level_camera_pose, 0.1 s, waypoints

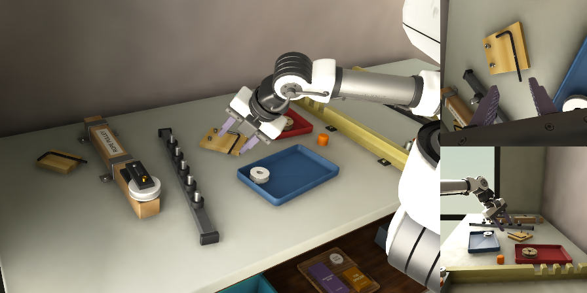R 59 449 761, -37 83 41, 82 50 -27, 48. Camera 505, 3 52 85, 100 -6 0
R515612440463583541582550473048

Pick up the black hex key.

R515614441463584540582550473013
